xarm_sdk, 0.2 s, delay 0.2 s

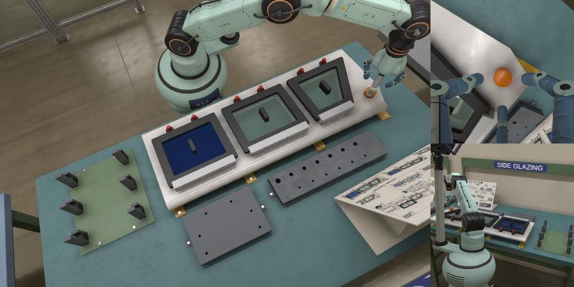R 416 507 104, 0 0 -100, 100 -2 0, 66, tips 0 -40 142, 36 21 143, -36 21 143. Base. Camera 759 -175 866, -46 11 -88, 43 90 -11
arm.set_servo_cartesian([416.4, 507.2, 104.0, 179.8, -0.3, 88.6])
arm.set_gripper_position(398)
arm.move_thumb(0.0, -40.3, 142.4)
arm.move_index(35.5, 21.2, 142.6)
arm.move_middle(-36.2, 21.3, 142.7)
base.move(0.0, 0.0, 0.0)

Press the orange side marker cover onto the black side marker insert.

arm.set_servo_cartesian([370.3, 485.2, 160.8, 180.0, -0.1, 88.7])
arm.set_gripper_position(387)
arm.move_thumb(0.0, -40.1, 142.4)
arm.move_index(35.4, 21.0, 142.4)
arm.move_middle(-35.2, 20.5, 142.2)
base.move(0.0, 0.1, 0.0)
